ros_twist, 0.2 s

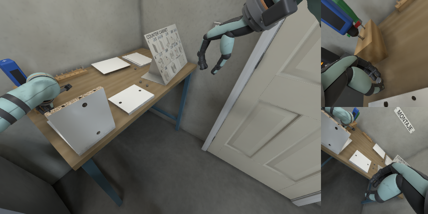R 438 -217 305, 0 0 -100, 91 42 0, 18, tips 12 24 105, 18 55 105, 4 55 106. L 669 345 17, 2 3 -100, -47 -88 -3, 15, tips 13 -25 104, 20 -53 105, 5 -53 105. Base. Head -14 32. Camera 179 -22 439, 71 -20 -68, -24 -97 5

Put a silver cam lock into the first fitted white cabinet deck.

right_twist: {linear: {x: 0.000, y: 0.000, z: 0.000}, angular: {x: 0.00, y: 0.00, z: 0.00}}
right_gripper: {position: 0.018}
right_thumb: {thumb_x: 0.000, thumb_y: 0.000, thumb_z: 0.000}
right_index: {index_x: 0.000, index_y: 0.000, index_z: 0.000}
right_middle: {middle_x: 0.000, middle_y: 0.000, middle_z: 0.000}
left_twist: {linear: {x: 0.002, y: 0.001, z: 0.001}, angular: {x: 0.00, y: 0.00, z: 0.00}}
left_gripper: {position: 0.008}
left_thumb: {thumb_x: 0.000, thumb_y: -0.007, thumb_z: 0.000}
left_index: {index_x: 0.000, index_y: 0.014, index_z: 0.000}
left_middle: {middle_x: 0.000, middle_y: 0.014, middle_z: 0.000}
cmd_vel: {linear: {x: 0.000, y: 0.000}, angular: {z: 0.00}}
head: {pan: 0.00, tilt: 0.00}
